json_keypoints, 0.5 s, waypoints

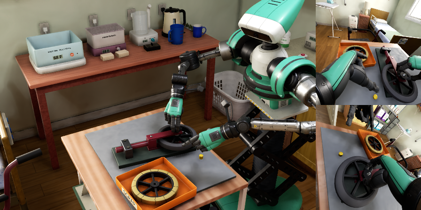R 523 38 115, 0 1 -100, 57 82 1, 27, tips 15 26 124, 24 68 125, 6 69 125, -10 40 60, -21 40 54. L 513 222 164, 21 -71 -67, -96 -28 0, 72, tips 15 13 123, 15 -105 124, 7 -44 74, -10 -40 66, -22 -39 60. Base. Camera 1032 1345 1053, -26 -82 -50, -95 32 -2
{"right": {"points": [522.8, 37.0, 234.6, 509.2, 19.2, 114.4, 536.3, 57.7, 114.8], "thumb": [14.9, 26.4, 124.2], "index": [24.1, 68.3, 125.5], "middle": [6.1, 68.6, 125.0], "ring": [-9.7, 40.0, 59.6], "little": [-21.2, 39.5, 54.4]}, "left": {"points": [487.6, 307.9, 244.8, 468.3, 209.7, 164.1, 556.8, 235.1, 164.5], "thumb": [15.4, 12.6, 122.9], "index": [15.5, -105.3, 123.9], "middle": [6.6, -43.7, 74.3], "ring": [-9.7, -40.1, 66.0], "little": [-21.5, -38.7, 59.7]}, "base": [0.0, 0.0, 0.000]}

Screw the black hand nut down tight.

{"right": {"points": [522.0, 36.8, 234.7, 509.2, 28.9, 114.6, 535.2, 47.8, 114.9], "thumb": [19.3, 54.6, 113.9], "index": [21.5, 53.4, 121.4], "middle": [5.6, 55.2, 120.2], "ring": [-9.7, 41.6, 56.2], "little": [-21.5, 41.4, 51.1]}, "left": {"points": [487.7, 307.5, 244.6, 467.9, 209.3, 164.1, 556.4, 234.8, 164.0], "thumb": [15.5, 12.6, 123.0], "index": [15.5, -105.9, 123.9], "middle": [6.6, -43.5, 73.9], "ring": [-9.8, -40.2, 65.4], "little": [-21.4, -38.7, 59.8]}, "base": [0.4, 0.4, 0.001]}
